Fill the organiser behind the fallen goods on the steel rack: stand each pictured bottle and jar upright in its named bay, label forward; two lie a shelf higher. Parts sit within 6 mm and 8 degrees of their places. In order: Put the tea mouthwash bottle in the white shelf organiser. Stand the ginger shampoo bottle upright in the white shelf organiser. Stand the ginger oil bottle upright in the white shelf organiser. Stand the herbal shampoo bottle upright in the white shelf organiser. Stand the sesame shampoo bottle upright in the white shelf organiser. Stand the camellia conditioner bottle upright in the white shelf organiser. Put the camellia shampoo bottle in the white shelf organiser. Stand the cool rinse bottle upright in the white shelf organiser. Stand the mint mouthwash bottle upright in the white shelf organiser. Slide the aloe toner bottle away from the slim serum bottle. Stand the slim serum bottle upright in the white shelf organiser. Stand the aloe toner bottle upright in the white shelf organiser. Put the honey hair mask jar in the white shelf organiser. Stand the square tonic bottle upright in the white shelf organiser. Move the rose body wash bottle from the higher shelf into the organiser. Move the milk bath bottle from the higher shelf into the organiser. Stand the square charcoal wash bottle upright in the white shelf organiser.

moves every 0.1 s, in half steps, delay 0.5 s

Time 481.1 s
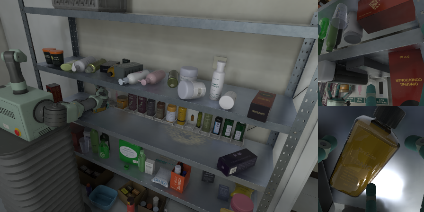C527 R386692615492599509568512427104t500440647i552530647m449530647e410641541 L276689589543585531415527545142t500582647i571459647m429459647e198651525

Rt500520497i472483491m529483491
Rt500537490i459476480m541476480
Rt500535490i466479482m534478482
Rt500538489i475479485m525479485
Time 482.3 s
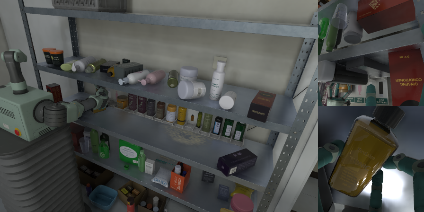C527 R386693615492599509567512427047t500451646i512520642m487520642e411641541 L276689589543585531415527545142t500582647i571459647m429459647e198651525

R506494490m492498501
R513492484t500510499i502495500m498495500
R517494481t500516498i494491498m506491498
R518496477t500522496i485487494m515487494
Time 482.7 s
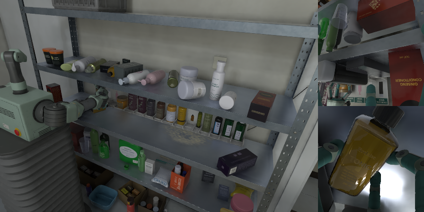C527 R386692615492599509568512427056t500450647i521520645m479520645e410641541 L276689589543585531415527545142t500582647i571459647m429459647e198651525

R515498480t500525495i483485492m517485492
R511498485t500522496i487487494m513487494
R506500490t500518497i494490496m505491497
Rt500514498i499492499m500494500
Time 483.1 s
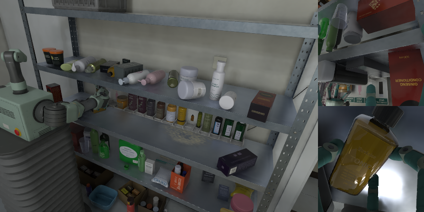C527 R387692613492599509568512427063t500450647i527520646m473521646e412641541 L276689589543585531415527545142t500582647i571459647m429459647e198651525

Rt500512499i503494500m497495501
Rt500510499i504494500m495496501
hold
Rt500510499
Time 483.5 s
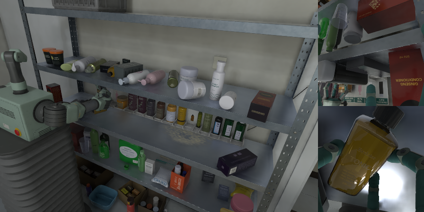C527 R389692611492599509567512427056t500450647i523520645m478519644e417642539 L276689589543585531415527545142t500582647i571459647m429459647e198651525

Rt500505500i501497500m498498500
Rt500501500i499500500m501500500
Rt500499500i501501500m499501500
R500498496t500498500i503501500m497501500
Rt500497500i504502500m496502500
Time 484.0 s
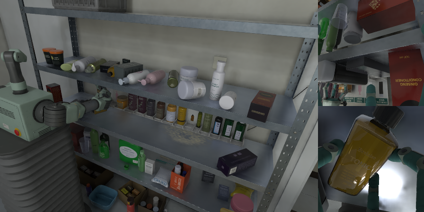C527 R390692611492599509567512427060t500450647i525520645m476520645e417642539 L276689589543585531415527545142t500582647i571459647m429459647e198651525

Rt500494500i512505501m488505501
Rt500484499i522509501m477510501
Rt500489499i521507501m479508501
Rt500496500m485505501
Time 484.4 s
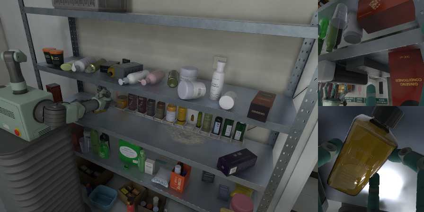C527 R390692611492599509567512427062t500447647i525521645m476521645e417643539 L276689589543585531415527545142t500582647i571459647m429459647e198651525

Rt500505500i507501500m493501500
Rt500507500
hold
Rt500503500
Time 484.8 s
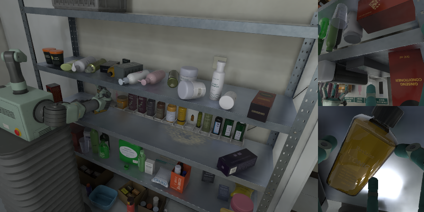C527 R390692611492599509567512427092t500436647i540527646m460527647e417643539 L276689589543585531415527545142t500582647i571459647m429459647e198651525

hold
hold
R500500496
R497502497497502501500
R497506497492502503500
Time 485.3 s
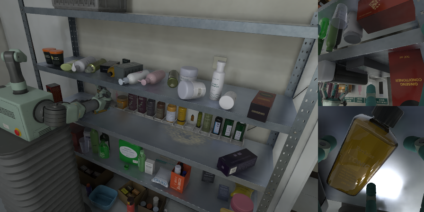C527 R390692611492599509567512427102t500441646i551529647m449530647e417643539 L276689589543585531415527545142t500582647i571459647m429459647e198651525

R494508498489502506500
R498510499488500508500
R498508499488498508500
R501506498491498507500
R501502498493498506500
hold
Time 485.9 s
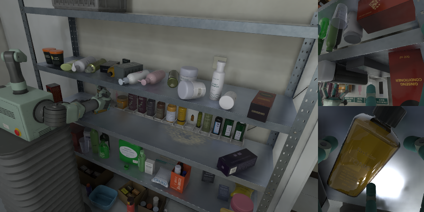C527 R389694611490599505567511426102t500441646i551529647m449530647e414642540 L276689589543585531415527545142t500582647i571459647m429459647e198651525

hold
hold
hold
hold
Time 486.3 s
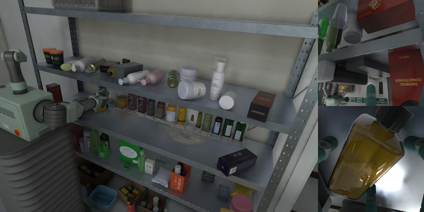C527 R389696611485599498567509426102t500441646i551529647m449530647e409641542 L276689589543585531415527545142t500582647i571459647m429459647e198651525

hold
R502496494
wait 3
Rt500504500i496498500m503498500
Rt500512500i489494500m510494500
Rm510494500
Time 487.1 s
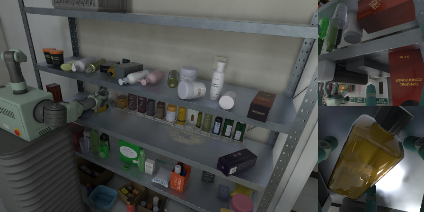C527 R389696611485599498567509426102t500441646i551529647m449530647e408641542 L276689589543585531415527545142t500582647i571459647m429459647e198651525

Rt500508500i490494500m510494500
Rt500493500i490494500m510494500
Rt500497500i500499500m503498500
Rt500514498i487492497m513492497
Rt500531494i472483489m528484489
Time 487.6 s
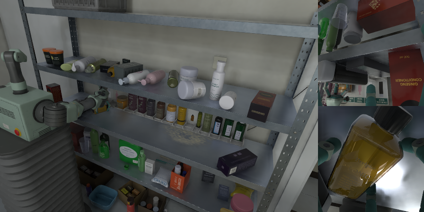C527 R389695611485599498567509426088t500448646i545526647m454526647e408641542 L276689589543585531415527545142t500582647i571459647m429459647e198651525

Rt500538490i461477481m538478481
Ri468478483m532478483
Rt500540487i473477483m526478484
Rt500541487i481478487m515479490
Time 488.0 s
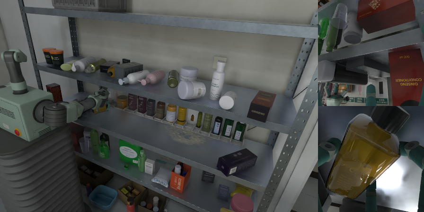C527 R389695611485599498567509426077t500447647i538522647m463522647e408641542 L276689589543585531415527545142t500582647i571459647m429459647e198651525

Rt500540487i485478489m512479491
Ri487477489m511477490
hold
Ri487475488m511476489
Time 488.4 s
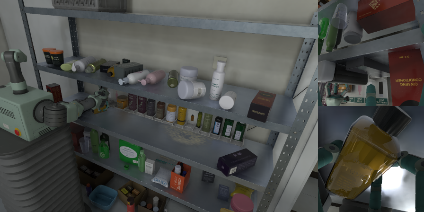C527 R389696611485599498567509426048t500452646i516520641m487519640e408641542 L276689589543585531415527545142t500582647i571459647m429459647e198651525

R498494495
Ri488475488m510475490
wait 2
R500490494i489474489m509475490
R500488494
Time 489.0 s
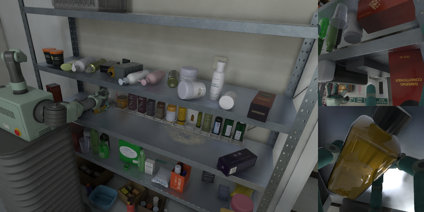C527 R389696611485599498567509426046t500452646i513520641m488519641e408641542 L276689589543585531415527545142t500582647i571459647m429459647e198651525

R500482489500502504500
R500478485499504508500i490474489m508475490
R498478480497508512500
R497478475495510513500i491473489m507474490
R496480472494510515500
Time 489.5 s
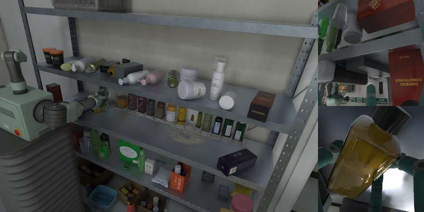C527 R388695611485599498567509426046t500452646i513519641m488519641e409641542 L276689589543585531415527545142t500582647i571459647m429459647e198651525

R496480474494510515500
R498486478495508513500i492473489m506474490
R498490484496506509500
R500492489i493472490m506474491
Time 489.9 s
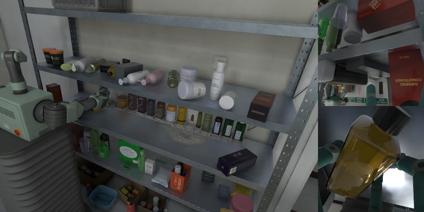C527 R388693609480598497564511424046t500452646i513519642m488519641e413641541 L276689589543585531415527545142t500582647i571459647m429459647e198651525

hold
hold
Ri494472489m505474491
hold
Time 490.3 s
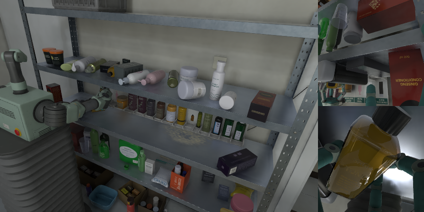C527 R387690606473596495559513420046t500452646i513519642m488519641e416642539 L276689589543585531415527545142t500582647i571459647m429459647e198651525

Rm504473491
hold
R500496496i495471490m503473492
hold
hold
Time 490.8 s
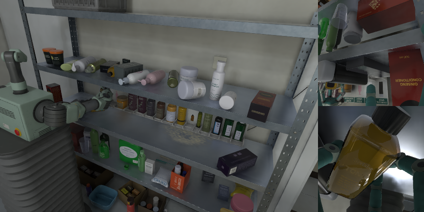C527 R387690605471595494558513419046t500452646i513519642m488518641e417642539 L276689589543585531415527545142t500582647i571459647m429459647e198651525

R500494489498504506500
R500490478495512511500i496471490m502473492
R498486458489524521500
R495480439483534530500
R496474422476542538500i497472491m501473492
R493470413472548540500
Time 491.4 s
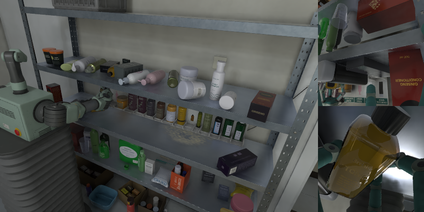C527 R387690605470595494557513419046t500451646i514518642m487518642e417642539 L276689589543585531415527545142t500582647i571459647m429459647e198651525

R493468408467552543500
R493468404465552542500
R493466402464552539500
R493464402462552538500
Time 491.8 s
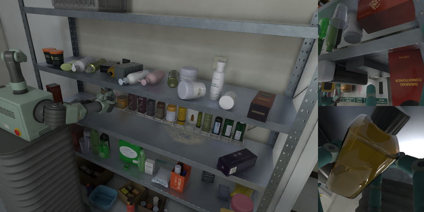C527 R386688598457590493543513411046t500451646i514518642m487518642e424645534 L276689589543585530415527545142t500582647i571459647m429459647e198651525

R494462400463552537500
R494460400461552536500
R495458398459550535500
R495454398458550534500
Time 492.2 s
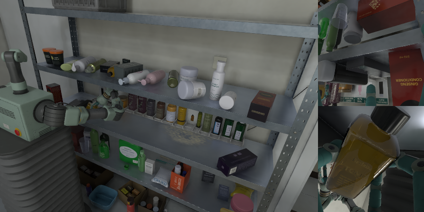C527 R384683582434575494510501401046t500451646i514518642m487517642e440652521 L276689589543585531415527545142t500582647i571459647m429459647e198651525

R496452401458550532500
R495448403457550530500e548482379
R496446405455548529500
R495444407454548528500
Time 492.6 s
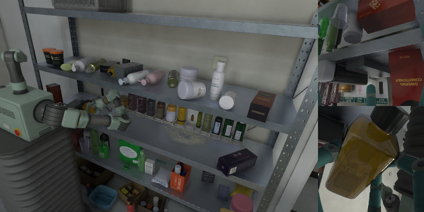C527 R382677565419558503480477405046t500451646i514517642m487517642e453659501 L276689589543585531415527545142t500582647i571459647m429459647e198651525

R496444416456544527500
R497448425460540524500
R497460445468530519500
R498472464479520513500
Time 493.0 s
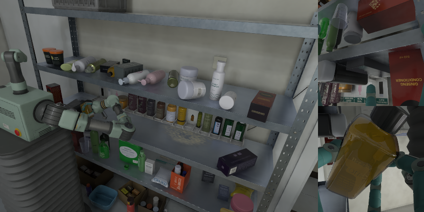C527 R381668548412544517459448425046t500450646i514517642m488517642e463660479 L276689589543585531415527545142t500582647i571459647m429459647e198651525

R499484482
R499492493497502503500
hold
hold
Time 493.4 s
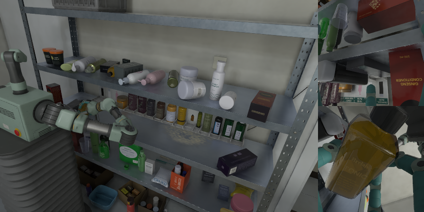C527 R380659533412536531453425454046t500450646i514517642m488517642e468652459 L276689588543585531415527545142t500582647i571459647m429459647e198651525

hold
hold
Rm500474493
hold
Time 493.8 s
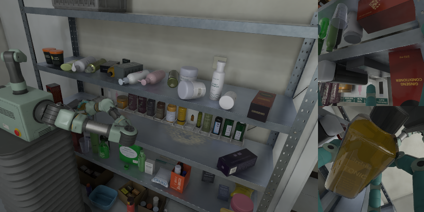C527 R380656531412535534454420463046t500450646i514517642m487517642e469648453 L276689589543585531415527545142t500582647i571459647m429459647e198651526

R501498498
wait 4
B500495500
B500487500
B500477500
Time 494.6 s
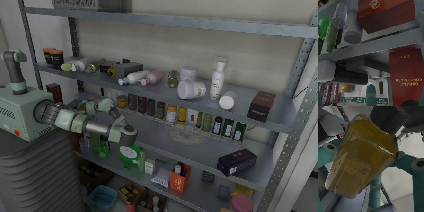C527 R380657531412535533454420463046t500450646i514517642m487516642e469649453 L276689589543585531415527545142t500582647i571459647m429459647e198651526

B501467500
R512498492500502500500 B501458500
B501451501
B500446501
B500441501
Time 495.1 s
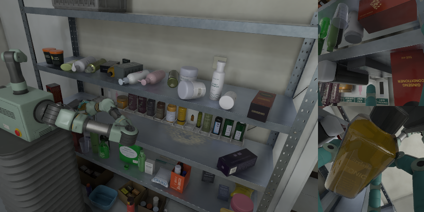C527 R383657529412535533454420463046t500450646i514517642m487516642e474648451 L279689587543585530415527545142t500582647i571459647m429459647e203651523

B501437500
B501434500
B501433501
B501434501
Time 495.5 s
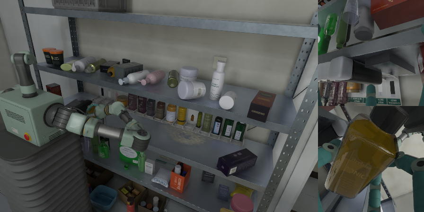C527 R400657521413535534453420463046t500450646i514517642m487516642e487648444 L296689579542585531415526545142t500582647i571459647m429459647e216650518

B501436500
B500439500
B500444501
B501450501
